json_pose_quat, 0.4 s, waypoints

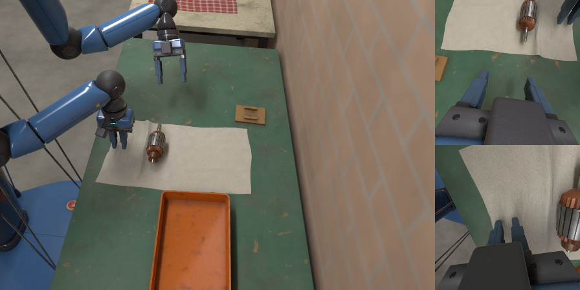R 354 51 803, 1 0 -100, 100 6 1, 18. L 476 274 885, 19 -61 -77, -98 -4 -21, 68. Camera 641 -739 1708, 0 68 -74, 99 9 8
{"right": {"position": [0.354, 0.051, 0.803], "rotation": [0.003, 0.687, 0.726, 0.002], "gripper": 0.018}, "left": {"position": [0.476, 0.274, 0.885], "rotation": [0.154, 0.656, -0.674, 0.303], "gripper": 0.068}}

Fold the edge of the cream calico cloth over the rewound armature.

{"right": {"position": [0.356, 0.051, 0.802], "rotation": [0.003, 0.690, 0.723, 0.002], "gripper": 0.038}}
